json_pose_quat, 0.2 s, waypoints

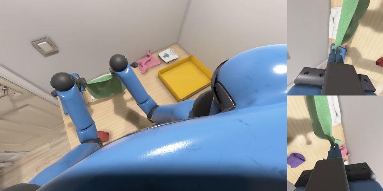R 552 -75 304, 53 0 -85, 85 0 53, 3. L 553 150 305, 53 0 -85, -85 0 -53, 4. Base. Camera 87 -27 851, 40 -19 -89, -43 -90 0
{"right": {"position": [0.552, -0.075, 0.304], "rotation": [0.196, 0.681, 0.678, 0.195], "gripper": 0.003}, "left": {"position": [0.553, 0.150, 0.305], "rotation": [0.194, -0.678, 0.681, -0.195], "gripper": 0.004}, "base": [0.000, 0.000, 0.000]}

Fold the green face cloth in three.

{"right": {"position": [0.552, -0.076, 0.304], "gripper": 0.005}, "left": {"gripper": 0.006}}
